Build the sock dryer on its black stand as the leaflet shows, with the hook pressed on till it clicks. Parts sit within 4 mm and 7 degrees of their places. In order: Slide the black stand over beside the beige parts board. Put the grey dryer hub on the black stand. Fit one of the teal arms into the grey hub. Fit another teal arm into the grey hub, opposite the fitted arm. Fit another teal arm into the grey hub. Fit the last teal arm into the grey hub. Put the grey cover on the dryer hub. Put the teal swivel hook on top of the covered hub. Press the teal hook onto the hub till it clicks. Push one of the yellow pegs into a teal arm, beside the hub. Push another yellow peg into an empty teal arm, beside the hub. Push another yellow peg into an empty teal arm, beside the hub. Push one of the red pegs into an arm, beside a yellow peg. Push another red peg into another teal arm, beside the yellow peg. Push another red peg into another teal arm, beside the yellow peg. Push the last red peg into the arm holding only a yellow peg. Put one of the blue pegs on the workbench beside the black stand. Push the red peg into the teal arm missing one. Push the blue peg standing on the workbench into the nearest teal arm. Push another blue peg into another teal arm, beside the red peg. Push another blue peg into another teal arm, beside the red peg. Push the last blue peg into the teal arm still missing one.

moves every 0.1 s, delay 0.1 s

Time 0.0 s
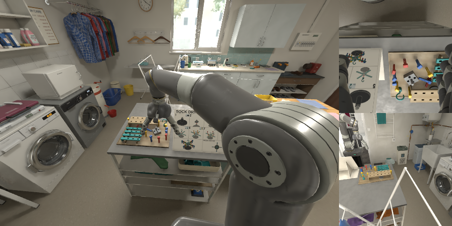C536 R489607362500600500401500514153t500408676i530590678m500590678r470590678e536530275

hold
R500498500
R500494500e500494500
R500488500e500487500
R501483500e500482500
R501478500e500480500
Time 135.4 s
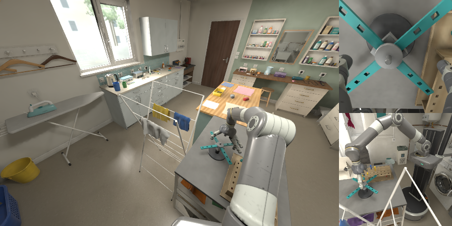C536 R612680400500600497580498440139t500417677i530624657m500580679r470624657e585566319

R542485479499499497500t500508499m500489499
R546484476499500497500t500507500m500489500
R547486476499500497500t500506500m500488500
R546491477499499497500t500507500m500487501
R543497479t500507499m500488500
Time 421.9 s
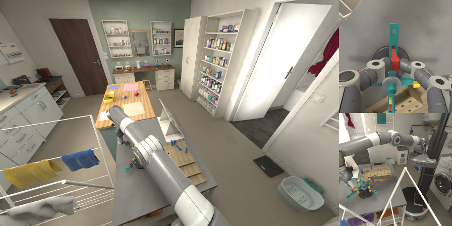C536 R420672398506600505546493589007t500484674i530608670m500513677r470598676e481597321

R500502501
R500504501
R500508500
R501510500
R501507500
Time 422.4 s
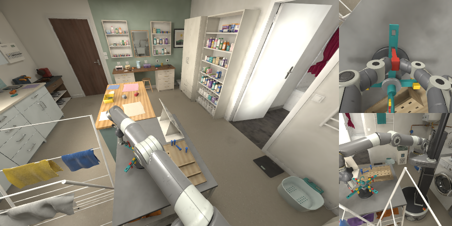C536 R420675399506600505546493589007t500484674i530608670m500513677r470598676e480598321

hold
hold
hold
R500509499
R500519499
R500526499
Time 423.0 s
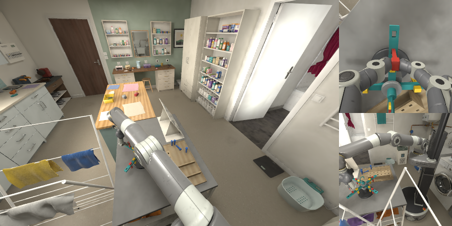C536 R420680398506600505546493589007t500484674i530608670m500513677r470598676e480599322

R501526500
R501516500
Rt500521490m500467482
Rt500507497m500488495
Rt500499500m500501500
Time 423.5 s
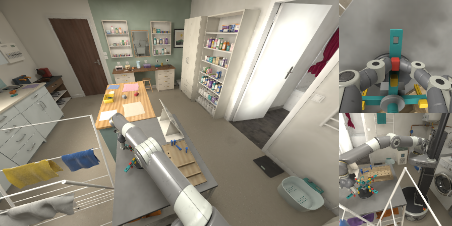C536 R420687398506600505546493589007t500483674i530608670m500514677r470598676e480601322

Rt500498500m500502500
Rt500498500
hold
hold
R500500500
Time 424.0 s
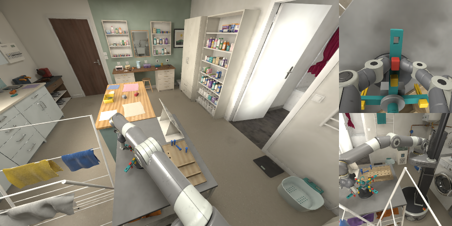C536 R420687398506600505546493589013t500480675i530608670m500516677r470598676e480601322

hold
hold
R500488500
R501476500t500500499m500500499
R502465499501499501500
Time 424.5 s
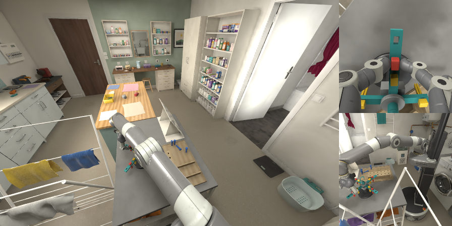C536 R420682398506600505546493589013t500480674i530608670m500516677r470598676e480599321

R504461499
R513456500501500502500m500500501
R525457501501500503500
R538466501501500503500
R546478501501500503500t500500501
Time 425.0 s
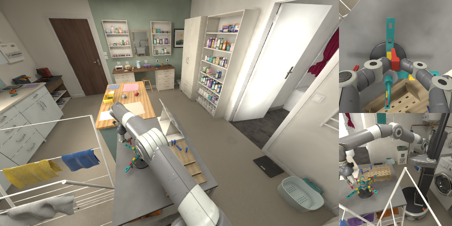C536 R428662399502600508545492589014t500480674i530608670m500517678r470598676e490576317

R551486501501500503500i500507495m500502500r500511494
R556489501502500503500t500499501i500509494m500503500r500519488
R561490502502500503500t500498501r500518488
R562491502501500503500t500498501i500506495r500514489
R561492502501500503500i500505496r500510492
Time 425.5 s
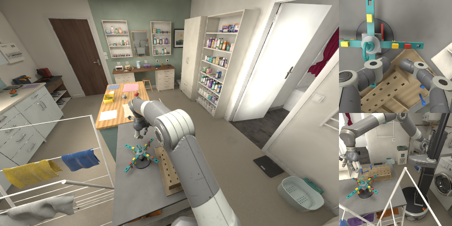C536 R462655400495599512545492589017t500479675i530615665m500519678r470617663e510553310

R560492502501500503500i500505496r500507494
R561491501501500503500i500505496m500501500
R561491502502500503500i500505495
R561491502502500504500i500505495r500502498
R561491502501500504500r500503497
